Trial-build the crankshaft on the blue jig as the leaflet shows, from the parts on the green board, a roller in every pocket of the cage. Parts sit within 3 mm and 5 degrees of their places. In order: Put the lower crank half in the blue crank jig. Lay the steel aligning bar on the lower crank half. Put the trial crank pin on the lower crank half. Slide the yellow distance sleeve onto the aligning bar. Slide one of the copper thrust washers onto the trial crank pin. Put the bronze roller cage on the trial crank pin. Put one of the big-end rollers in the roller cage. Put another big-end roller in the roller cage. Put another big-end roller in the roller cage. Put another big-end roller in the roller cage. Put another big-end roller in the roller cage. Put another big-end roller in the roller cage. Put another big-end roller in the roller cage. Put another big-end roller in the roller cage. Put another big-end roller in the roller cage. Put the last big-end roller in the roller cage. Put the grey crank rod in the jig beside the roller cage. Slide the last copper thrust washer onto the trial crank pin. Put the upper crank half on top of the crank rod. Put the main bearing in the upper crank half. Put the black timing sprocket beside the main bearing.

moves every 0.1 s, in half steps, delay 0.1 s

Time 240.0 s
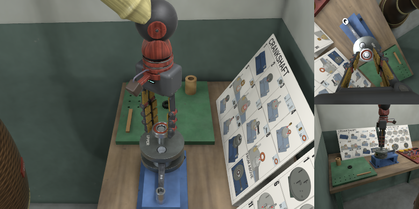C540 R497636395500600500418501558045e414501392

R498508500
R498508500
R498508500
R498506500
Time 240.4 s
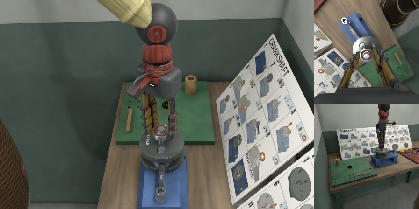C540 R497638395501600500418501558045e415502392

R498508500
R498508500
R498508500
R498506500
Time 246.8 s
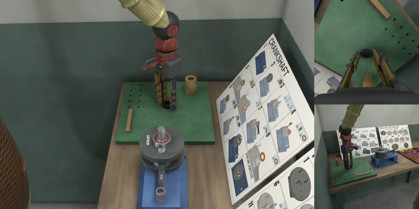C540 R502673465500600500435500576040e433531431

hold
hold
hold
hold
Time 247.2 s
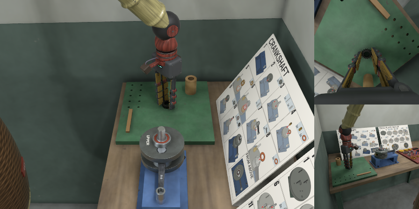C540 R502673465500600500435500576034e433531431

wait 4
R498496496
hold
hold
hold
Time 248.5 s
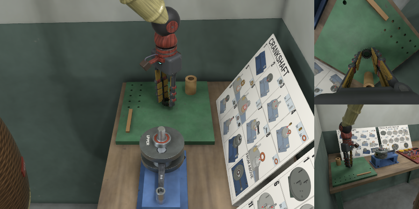C540 R501668464500600500435500576034e431528429

R495434420
R493426408
R493422400
R493420396
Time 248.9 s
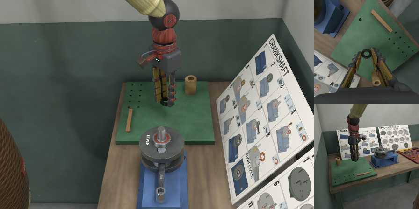C540 R500656449500600500435500576034e426517419

R493422394
R491426392
R491428390
R491428390
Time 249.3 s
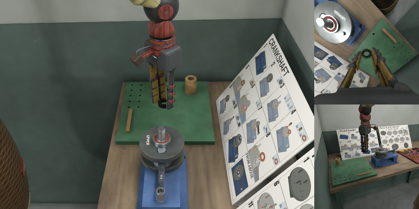C540 R499643430501600500435500576034e419506407

R493434390
R493458398
R493484408
R495504430
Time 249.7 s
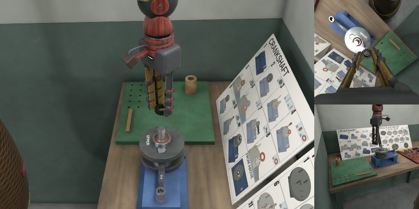C540 R498630408500600500435500576034e412499396

R497510454
R496508478
R496500492498502500500
R496496500
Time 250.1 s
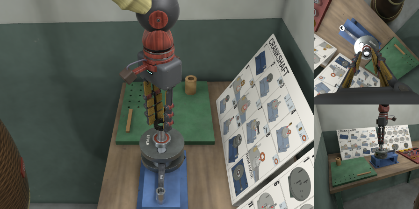C540 R497631395500600500435500576034e412500392

hold
hold
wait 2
R498498502
hold
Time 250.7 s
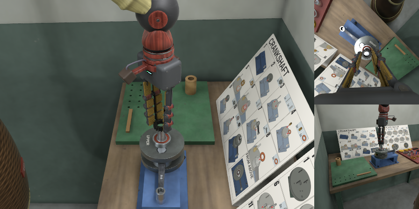C540 R497631395500600499436500577034e412500392

hold
hold
hold
R498498500500498500500
R498502500500496500500
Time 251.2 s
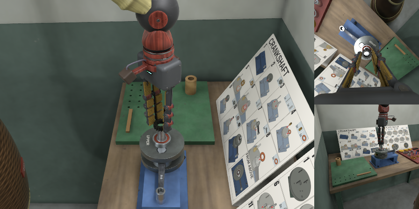C540 R497631395500600499436500577034e412500392

R498506500500496500500
R498508500
R498508500
R498508500
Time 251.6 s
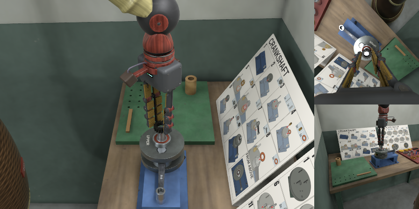C540 R497633396499600499434500575034e413500393

R496508500
R496508500
R498508500
R498508500
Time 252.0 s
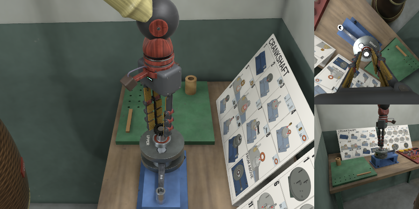C540 R497635396500600499434500575034e414501393

R498508500
R496508500
R496508500
R498510500
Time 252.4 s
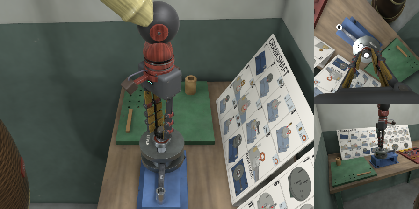C540 R497637396500600499434500575034e415502393

R498510500
R498508500
R498506500
R498506500
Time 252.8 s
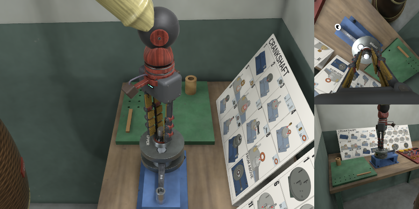C540 R497640396499600499434500575034e417503393

R498504500
hold
hold
R498496500
hold
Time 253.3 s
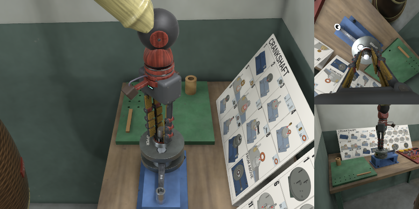C540 R497641396500600499434501575034e417504393

hold
hold
R498498500500500500514
hold
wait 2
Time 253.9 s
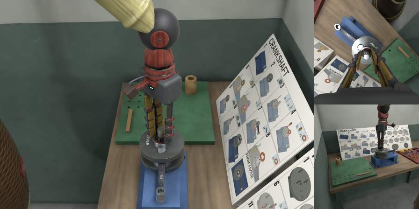C540 R497641396499600499434500575034e417504393

hold
hold
hold
hold
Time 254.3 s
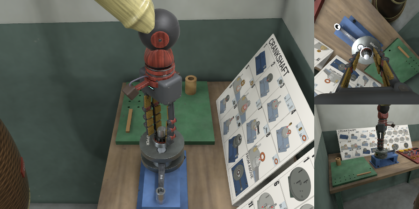C540 R497641396499600499434500575048e417504393

R498482500
R496464500500500498500
R496446500
R492438498500500500540
R486422498500500500540
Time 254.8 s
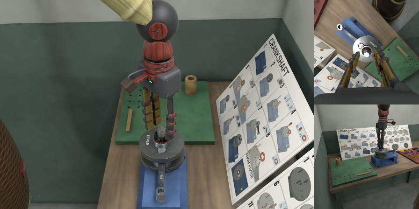C540 R497635396500600499434501575048e414501393

R476408500500500500540
R470406500500500500540
R468416500500500502540
R476436498500500502536
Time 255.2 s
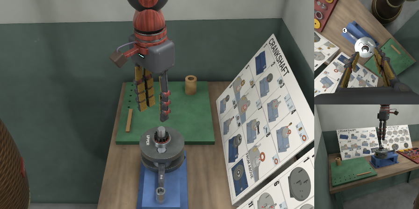C540 R493619395501600499434501575055e403494392

R484456498
R490480498
R496490500
R498496500
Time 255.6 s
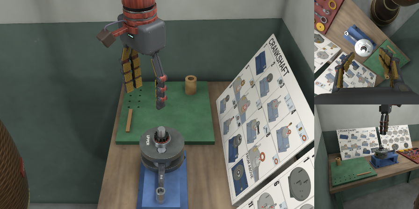C540 R489609395500600499434501575089e397490392

hold
hold
hold
hold
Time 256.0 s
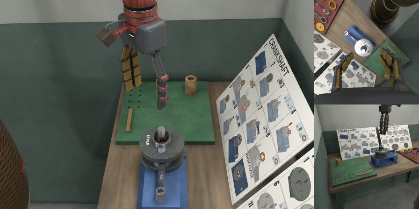C540 R490609395500600499434501575090e397490392

hold
hold
hold
hold
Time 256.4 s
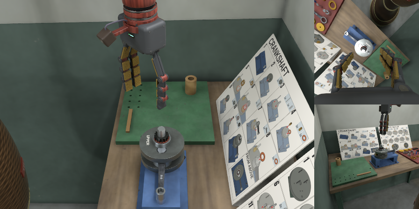C540 R490609395500600499434501575090e397490392

hold
hold
hold
hold
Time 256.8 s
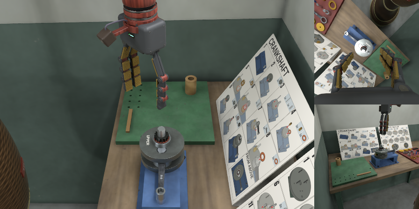C540 R490609395500600499434501575090e397490392

done
